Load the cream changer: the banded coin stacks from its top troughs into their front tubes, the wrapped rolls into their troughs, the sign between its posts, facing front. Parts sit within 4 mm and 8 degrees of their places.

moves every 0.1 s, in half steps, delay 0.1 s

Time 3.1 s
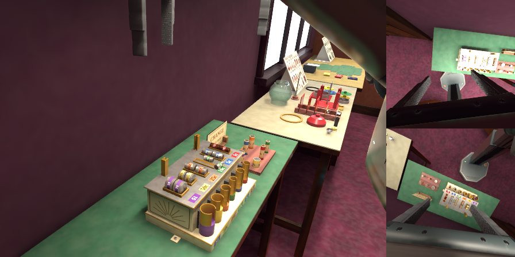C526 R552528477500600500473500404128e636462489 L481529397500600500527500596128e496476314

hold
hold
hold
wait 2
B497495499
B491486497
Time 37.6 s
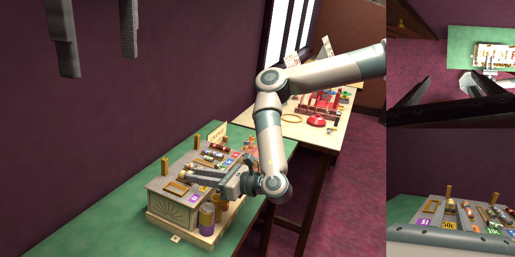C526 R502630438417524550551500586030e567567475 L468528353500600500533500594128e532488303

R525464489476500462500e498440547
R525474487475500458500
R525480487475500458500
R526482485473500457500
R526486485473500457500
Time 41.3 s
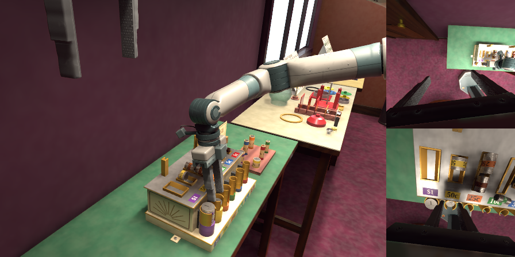C526 R522643427518598490551500586042e572564491 L468528353500600500533500594128e532488303

R495454505517500533500e496458520
R490454508522500538500
R483460513526500541500
R481462514525500542500
R478466516525500542500
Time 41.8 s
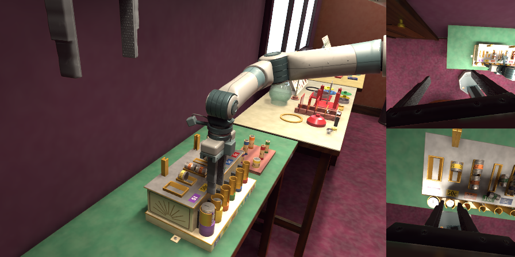C526 R520635427498600502551500586042e572557495 L468528353500600500533500594128e532488303

R478466516525500544500
R478470516525500544500
R476470517525500542500
R476474517525500542500
R474478517525500542500
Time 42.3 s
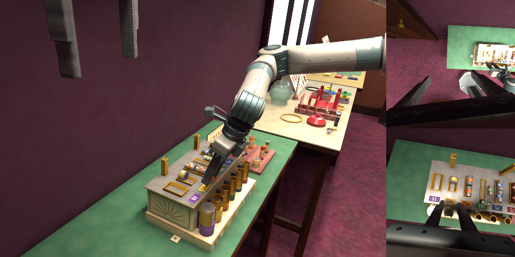C526 R515629431468593519551500586042e570552495 L468528353500600500533500594128e532488303

R474482517525500544500
R473484519525500544500
R473488519525500544500
R473492519525500542500
R471494518525500542500
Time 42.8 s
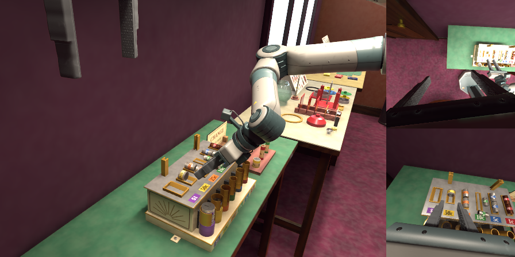C526 R509626434442574534551500586042e568553490 L468528353500600500533500594128e532488303

R469496520525500544500
R471500520527500545500
R471500520527500545500
R473502519525500542500
R476504515524500540500
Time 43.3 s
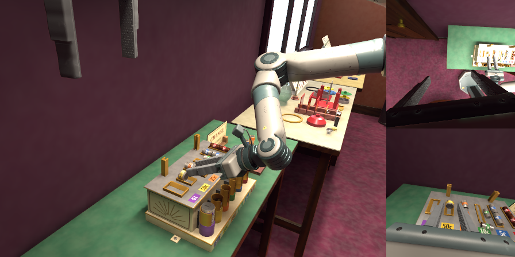C526 R503626438424546545551500586042e567558483 L468528353500600500533500594128e532488303

R483506513519500533500
R490504510517500526500
R497502505509500516500
hold
hold
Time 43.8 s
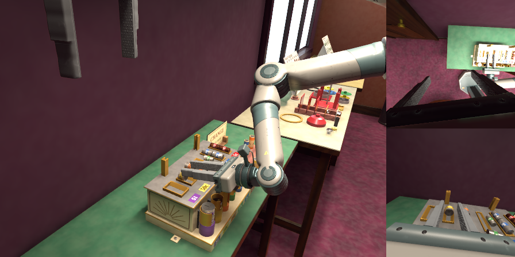C526 R499627440416522550551500586042e566565476 L468528353500600500533500594128e532488303

hold
hold
R497514503500500500492
R492528507e502514490
R492536508e503518488
R492534508
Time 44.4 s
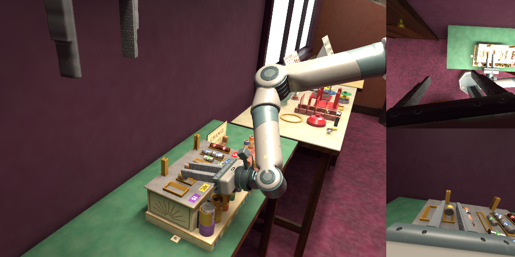C526 R498629441416521550551500586034e567566475 L468528353500600500533500594128e532488303

R496522507
hold
R502502500
R502500500500498500487
hold
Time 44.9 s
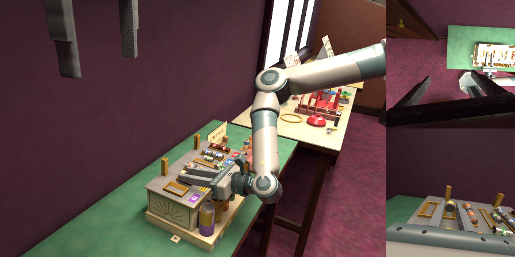C526 R497634442416521550551500586034e567569474 L468528353500600500533500594128e532488303

hold
hold
hold
hold
R504466501497500495500
R506438499494500490500
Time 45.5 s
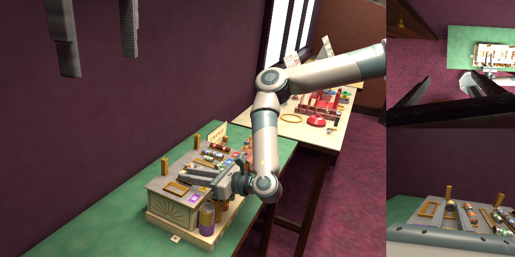C526 R496634442416521549551500586030e567569475 L468528353500600500533500594128e532488303

R513430495486502479500
R523446491481502467500
R530464486476500462500
R533474483475500458500
R533480481475500458500
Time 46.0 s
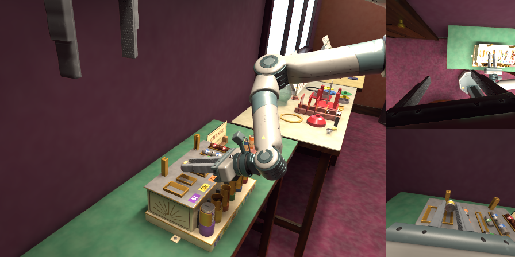C526 R499624440421539547551500586030e566558482 L468528353500600500533500594128e532488303

R533482483473500457500
R535486481473500457500e507462534
R534488483473500455500
R535492481473498455500
R535496481473500455500
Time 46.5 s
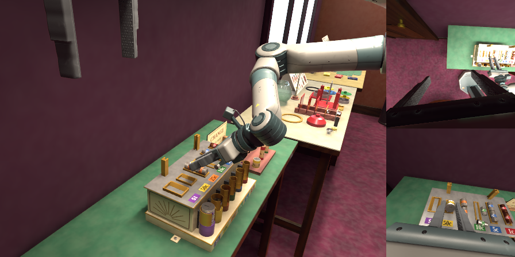C526 R505621436438569537551500586030e567550490 L468528353500600500533500594128e532488303

R535500481473500457500
R537506481473500457500
R537512481473500457500
R537518480473500455500
R537522480473500455500
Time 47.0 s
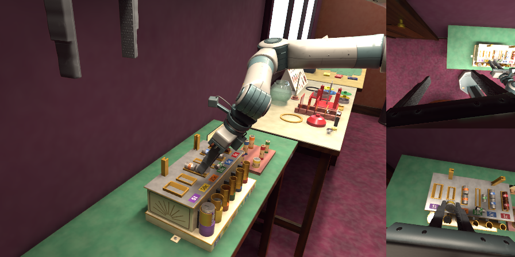C526 R512622432463590522551500586030e569547495 L468528353500600500533500594128e532488303

R537526480473500455500
R537532480473500457500
R535538481473500457500
R530546484473500457500
R525552487474500459500
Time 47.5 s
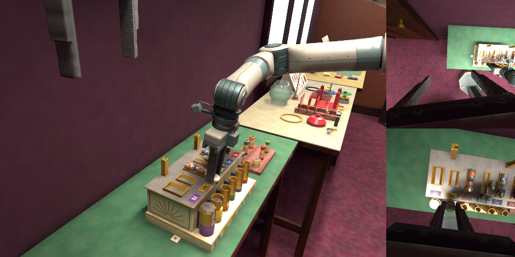C526 R519629428494600504551500586030e571552496 L468528353500600500533500594128e532488303

R518550492479500467500
R511542496485500474500
R506526499491500486500
R504514501495500493500
hold
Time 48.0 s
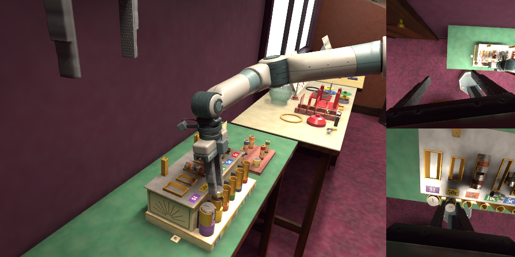C526 R522638426517598490551500586030e571561492 L468528353500600500533500594128e532488303

hold
hold
R504504501
R504512501
R504518501
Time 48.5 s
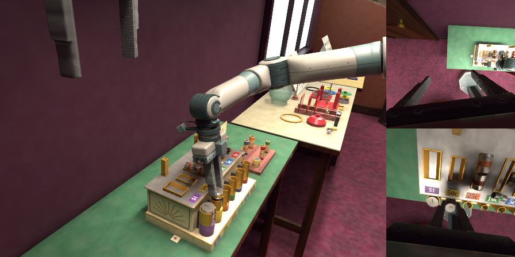C526 R522639426518598490551500586030e571562492 L468528353500600500533500594128e532488303

R504520501500500500512
R504514501
hold
hold
hold
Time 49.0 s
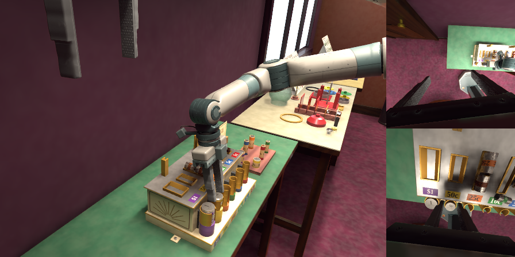C526 R522643426518598490551500586042e572564491 L468528353500600500533500594128e532488303

hold
R503482503506500510500
R503466503512500521500e498466518
R502454509517500533500e500458527
R501456515522500538500e502458527
R502462521524500540500e503466523
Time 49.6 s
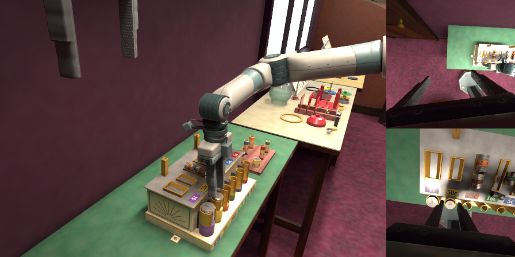C526 R522638427506600496551500586042e572560494 L468528353500600500533500594128e532488303

R501466523525500542500e502468519
R499468524525500542500
R498470526525500542500
R498472526525500542500
R498474526525500542493
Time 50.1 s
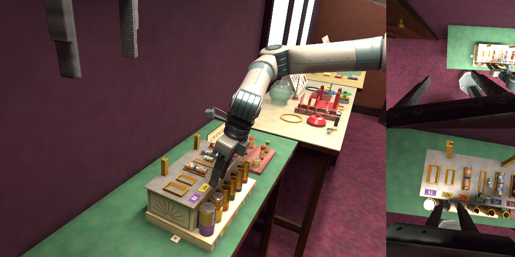C526 R521632432477596514551500586042e572553498 L468528353500600500533500594128e532488303

R496478526525500542500
R496480528525500542500
R494484527525500544500
R494486529525500544500
R494490529525500544500
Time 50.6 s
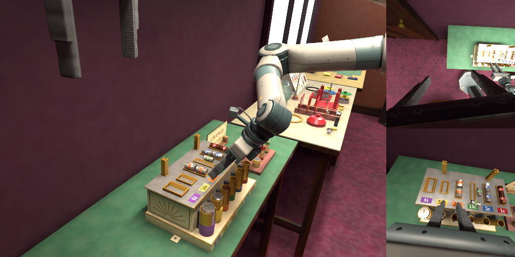C526 R520628437452583529551500586035e572552497 L468528353500600500533500594128e532488303

R494492529525500542500
R494496529525500542500
R494498529527500543500
R492500529527500545500
R492500529527500545500
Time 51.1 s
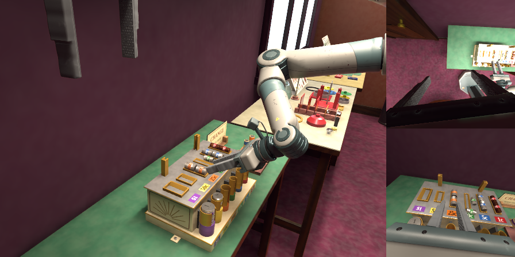C526 R518627443429556542551500586035e571556493 L468528353500600500533500594128e532488303

R490502526525500542500
R490504525524500540500
R492504519519500533500
R495504511515500526500
R499502506509500516500
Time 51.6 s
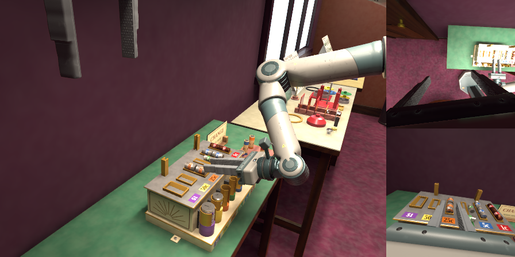C526 R515628448417527549551500586035e570564487 L468528353500600500533500594128e532488303

hold
hold
hold
hold
R497512503500500500493
R492524507
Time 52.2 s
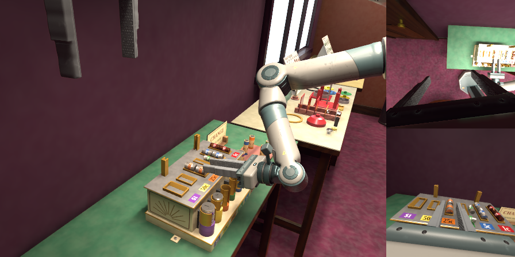C526 R515629448416521550551500586035e570567485 L468528353500600500533500594128e532488303

R490532508e514532503
R492530508e517534508
R496520507e515528507
hold
R502502502
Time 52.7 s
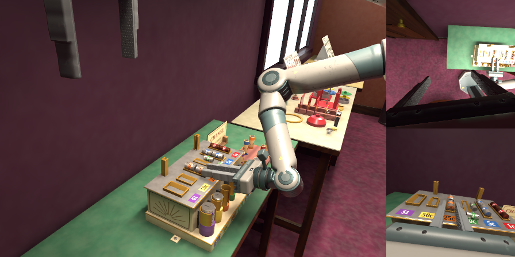C526 R513634449416521550551500586028e572572485 L468528353500600500533500594128e532488303

R502500500500500500486
hold
hold
hold
hold
hold
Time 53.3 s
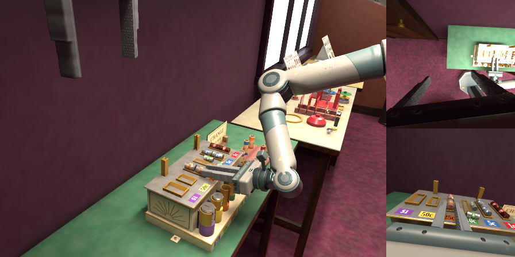C526 R513635449416521550551500586024e573572485 L468528353500600500533500594128e532488303

R504470499497500495500
R509444498492500488500
R513436495485500476500
R518450492479500467500
R521468490476500460500
R521476490475500458500
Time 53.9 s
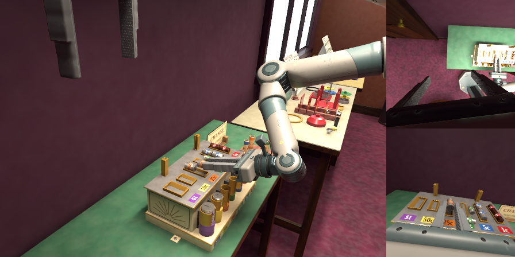C526 R514627449419534548551500586024e572565491 L468528353500600500533500594128e532488303

R521480490475498458500
R521482490475498458500
R523484489473500457500
R523486489473500457500
R523488489473500457500
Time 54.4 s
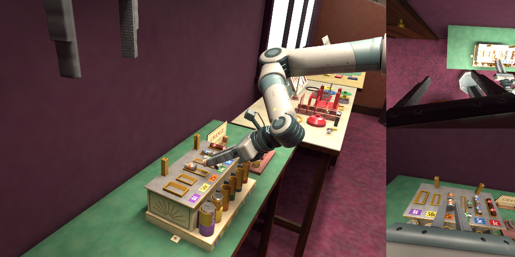C526 R518624446434564539551499586024e574555500 L468528353500600500533500594128e532488303

R523492489473500457500
R523496489473500457500
R523500487473500457500
R523504487475500458500
R525508487475500458500
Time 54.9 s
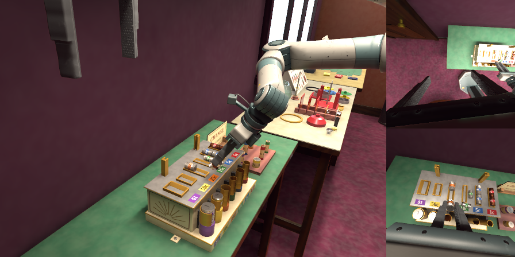C526 R522623444458587525551500586024e577550507 L468528353500600500533500594128e532488303

R525512487473500457500
R525516487473500457500
R525520487473500457500
R523526489473500457500
R521534490473500457500
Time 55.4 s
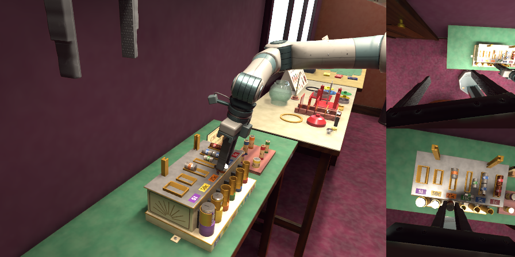C526 R527626441487599508551500586024e579551509 L468528353500600500533500594128e532488303

R516540491474500459500
R511540494479500467500e494532480
R509536498485500474500
R506522499491500486500
hold
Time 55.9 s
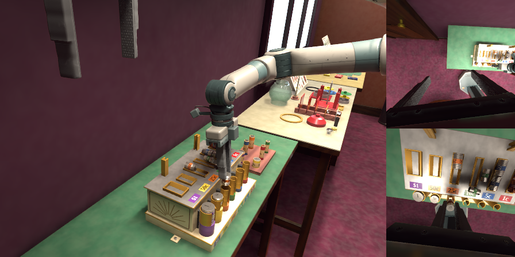C526 R529634440514599491551500586024e579557507 L468528353500600500533500594128e532488303

R504502501
hold
hold
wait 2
R502506502
R503514503500500498500
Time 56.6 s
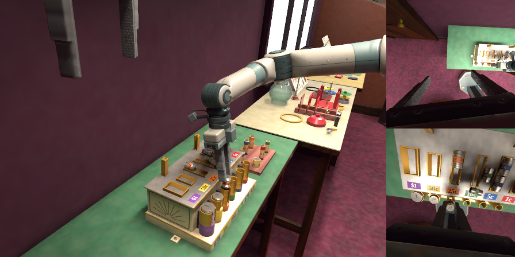C526 R530635439517598489551500586024e579558506 L468528353500600500533500594128e532488303

R503522503
R503526503
R502526502
R502524500500500502512
R502516500
